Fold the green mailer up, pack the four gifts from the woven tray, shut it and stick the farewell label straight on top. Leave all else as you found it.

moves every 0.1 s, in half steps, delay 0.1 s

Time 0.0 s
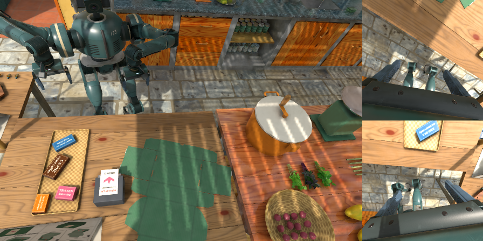C554 R376693429500600500410500456110e313639469 L466703447500600499410500457110e507667508

hold
R500498500 L500498500
R500490500e500490500 L500490500e500490500
R500478500e500478500 L500478500e500478500
R500468500e500466500 L500468500e500468500
R500460500e500460500 L500460500e500460500
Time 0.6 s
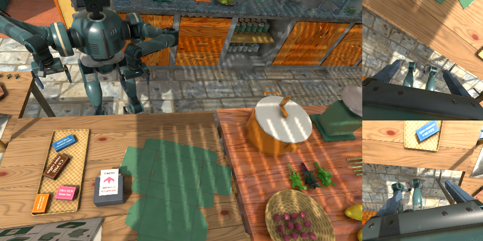C554 R376690429500600500410500456110e313637469 L466701447500600499410500457110e507665508

R500452500e502456501 L500452500e500454500
R500448500e502454501 L500448500e497452500
R500450500e502456501 L500450500e498454499
R500456500e500458500 L500454500e500458500
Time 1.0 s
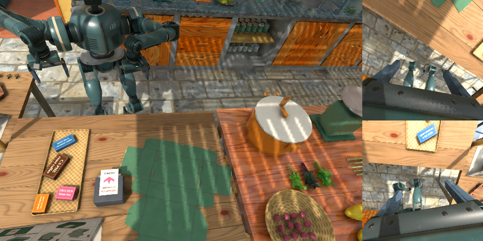C554 R376680429500600500410500456110e313628469 L467691447500600499410500457110e507655508

R500458500e500458500 L500458500e500458500
R500458500e500458500 L500458500e500458500
R500460500e500458500 L500460500e500460500
R500458500e500458500 L500460500e500458500
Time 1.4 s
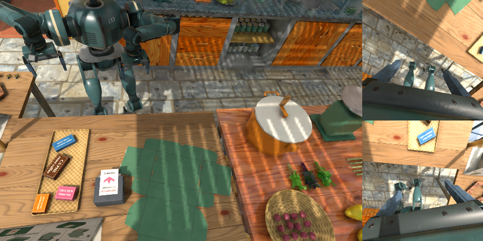C554 R376671429500600500410500456110e313619469 L467681447500600499410500457110e507646508

R500460500e500458500 L500460500e500458500
R500458500e500458500 L500458500e500458500
R500460500e500460500 L500460500e500460500
R500458500e500460500 L500460500e500460500
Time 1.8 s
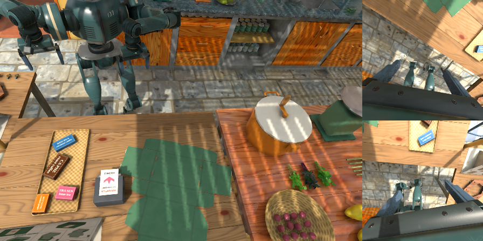C554 R376662429500600500410500456110e313610469 L466673447500600499410500457110e507637508

R500462500e500460500 L500462500e500460500
R500462500e500460500 L500460500e500460500
R500460500e500460500 L500460500e500460500
R500460500e500460500 L500460500e500460500
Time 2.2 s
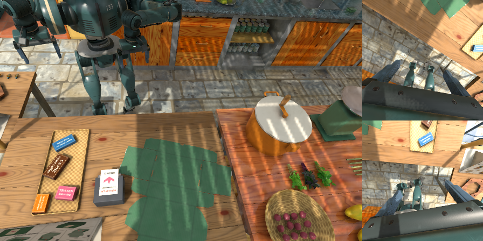C554 R376653429500600500410500456110e313601469 L466664447500600499410500457110e507629508

R500460500e500460500 L500460500e500460500
R500462500e500460500 L500462500e500462500
R500462500e498460499 L500462500e500462500
R500462500e498460499 L500462500e500460500
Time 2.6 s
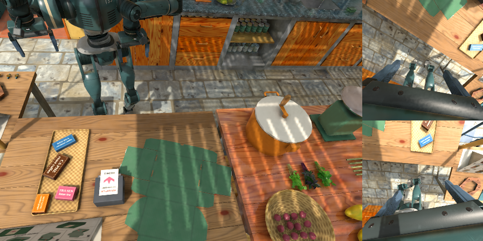C554 R376645429500600500410500456110e313593469 L466655447500600499410500457110e507620508

R500464500e498460499 L500464500e502460501
R500472500e498464499 L500472500e503466500
R500484500e498476499 L500484500e503478500
R500494500 L500494500
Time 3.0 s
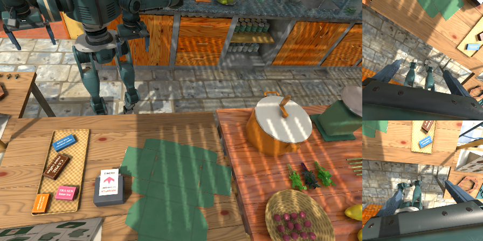C554 R376637429500600500410500456110e313584469 L466648447500600499410500457110e507612508

hold
hold
hold
L500498500
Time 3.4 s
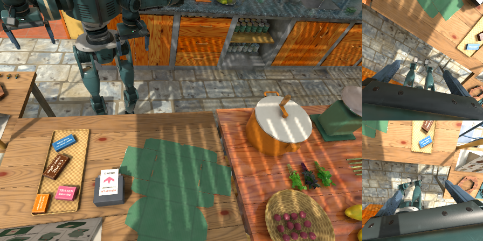C554 R376637429500600500410500456110e313583469 L466647447500600499410500457110e507611508

hold
L497500500500500503500
L488502499500496507500
L478506496499492512500
L466510496499490519500e501504498
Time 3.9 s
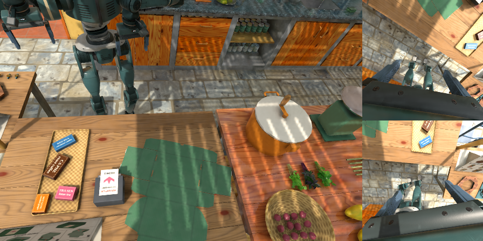C554 R376637429500600500410500456110e313583469 L465648447497600499411497455110e507611508

L455510495500486524500e503508500
L445508495501482533500e504510501
L435506495504476540500e506514499
L426500494507470545500e507516500
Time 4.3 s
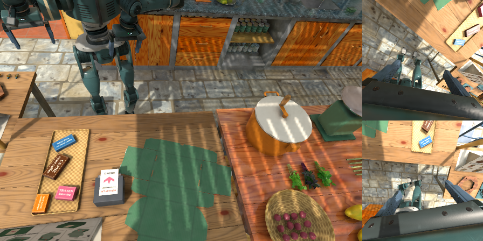C554 R376637429500600500410500456110e313583469 L454650446477597498419480445110e508613507

L420494492511466550500e507518500
L414484490516462556500e507520500
L414472485522456562500e509522501
L417460482529450565500e510526503
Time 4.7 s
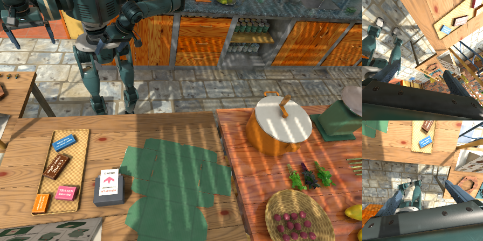C554 R376637429500600500410500456110e313583469 L437648444443582496448461424110e509617507

L426450476539446570500e510528503
L437438467547444575500e510528503
L454432455555442578500e510532503
L472432443563440580500e509532501
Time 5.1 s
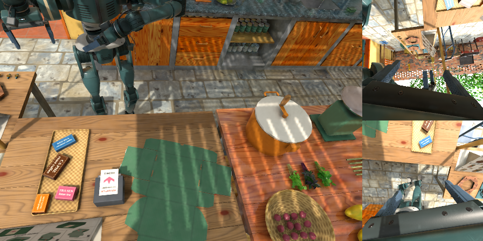C554 R376637429500600500410500456110e313583469 L422636438412546486502474403110e511622508

L493436434574440582500e511534505
L516448423580440584500e509534504
L540466413584440585500e510532507
L560490410590442587500e508534506
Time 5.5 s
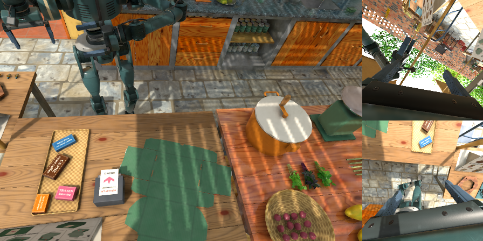C554 R376637429500600500410500456110e313583469 L422624423409505459540541418110e513628508

L576516412592442588500e509534509
L588546418593442586500
L593578432594444585500
L593606449593444584500
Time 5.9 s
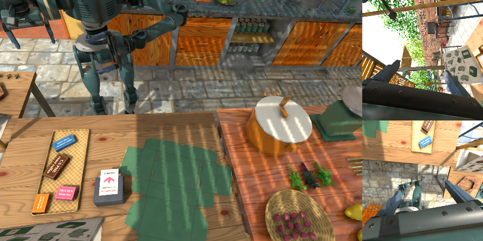C554 R376637429500600500410500456110e313583469 L438629405436495423514597482110e514635510

L592626468591442580500
L589638490588440573500e508530513
L581640514584440565500e508522513
L579640534578440556500e510522517
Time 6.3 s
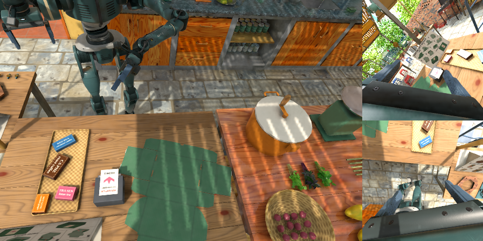C554 R376637429500600500410500456110e313583469 L457657400469526408453580538110e516642512

L582634554573440550500e514520522
L590624570566438545500
L598610583560436540500
L595596590554436534500
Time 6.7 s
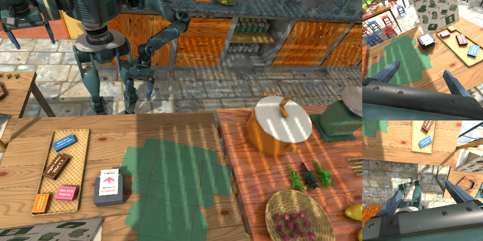C554 R376637429500600500410500456110e313583469 L476684412491563423413532536110e519647517

L587582592549440528500
L574570592543444523500e517520542
L562558589537450517500e514520539
L551546581532458513500e511514533
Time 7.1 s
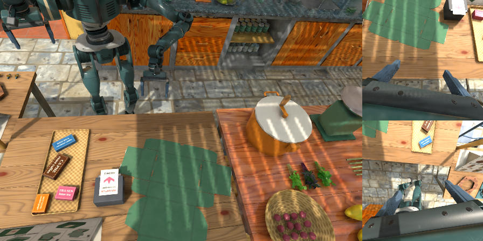C554 R376637429500600500410500456110e313583469 L493701432504585448400505501110e524651527

L540534568527466510500e509510526
L530528558523472506500
L520520544517478504500
L513512529512486504500
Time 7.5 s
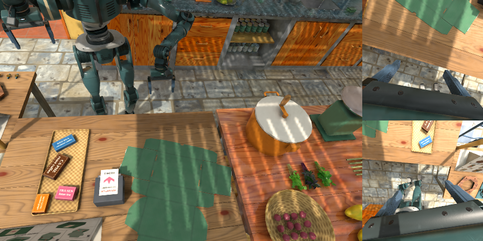C554 R376637429500600500410500456110e313583469 L501709446508594466403500477110e526654533

L507506515506492502500
hold
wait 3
R500502500500502500500
R497504498500506497500
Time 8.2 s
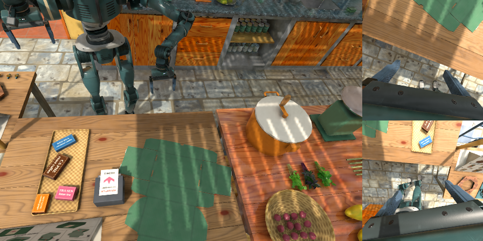C554 R376637429500600500410500456110e313583469 L502710449509595470404500472110e526654534

R496506495501512496500
R493510493502518494500
R490514490500524493500
R488518489500530490500
